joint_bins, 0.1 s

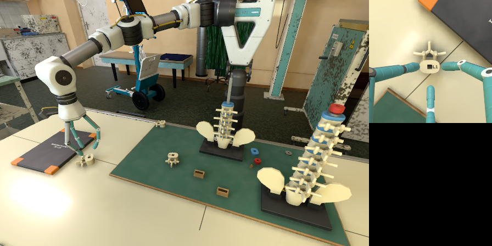R joints 81 45 -105 32 -74 72 -27, 660 -505 799, 0 1 -100, -98 -22 0, 45, tips 0 -29 199, 25 15 199, -25 15 199. Torso joints 369. Base. Camera 1050 60 1253, -80 -30 -52, -34 94 -1

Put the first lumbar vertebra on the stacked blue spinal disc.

124 125 129 123 128 125 125 66 128 128 128 128 128 128 128 128 128 128 128 128 128
